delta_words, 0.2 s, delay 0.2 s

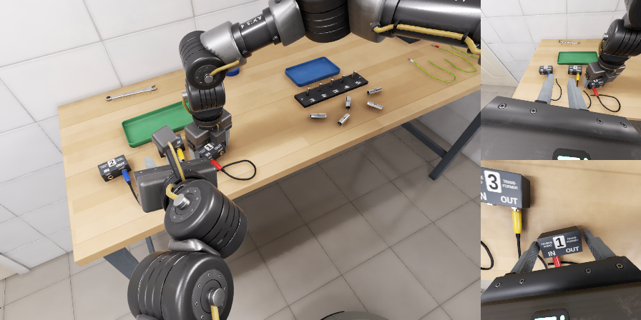R -105 570 496, -7 99 8, 72 0 69, 88. L -158 381 309, -51 41 76, 86 27 43, 26. Camera 590, -4 78 63, 100 5 0

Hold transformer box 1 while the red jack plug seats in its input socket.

R right 3 up 52 near 2 L right 0 tipaway 0
